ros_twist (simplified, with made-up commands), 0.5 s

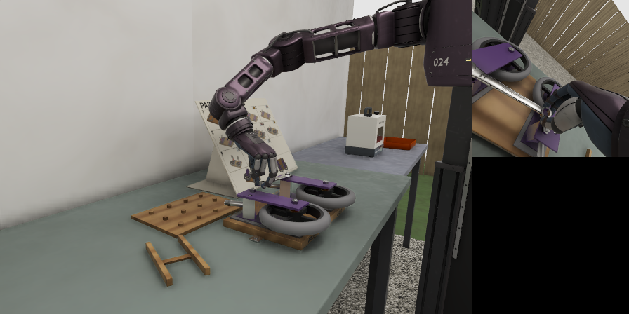R 478 -177 96, -1 3 -100, -45 89 3, 10, tips 12 27 104, 21 52 105, 5 48 105, -8 36 47, -18 35 43. Base. Camera 836 448 307, -41 -89 -21, -91 42 1

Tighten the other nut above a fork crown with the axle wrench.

twist: {linear: {x: 0.006, y: 0.009, z: 0.001}, angular: {x: 0.00, y: 0.00, z: 0.00}}
gripper: {position: 0.000}
thumb: {thumb_x: -0.002, thumb_y: -0.011, thumb_z: 0.006}
index: {index_x: -0.001, index_y: 0.006, index_z: 0.002}
middle: {middle_x: 0.000, middle_y: 0.007, middle_z: 0.002}
ring: {ring_x: 0.000, ring_y: 0.000, ring_z: 0.000}
little: {little_x: 0.000, little_y: 0.000, little_z: 0.000}
cmd_vel: {linear: {x: 0.000, y: 0.000}, angular: {z: 0.000}}
